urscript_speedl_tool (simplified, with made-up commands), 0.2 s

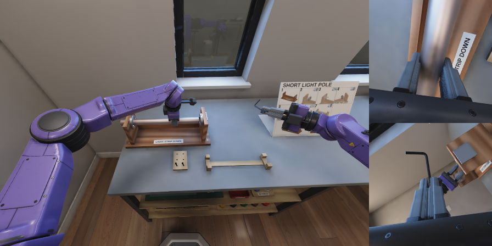R 324 343 416, -78 15 60, -10 92 -37, 3. L -49 478 495, -1 96 26, 4 26 -96, 32. Base. Head 0 45. Camera 605, 0 71 71, 100 0 0

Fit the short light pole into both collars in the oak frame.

right: speedl(in_tool([0.000, 0.000, 0.000, 0.00, 0.00, 0.00]), a=5)
right: rq_move(254)
left: speedl(in_tool([0.014, -0.001, 0.000, 0.00, 0.00, 0.00]), a=5)
left: rq_move(194)
set_base([0.000, 0.000, 0.00])
set_head([0.00, 0.00])
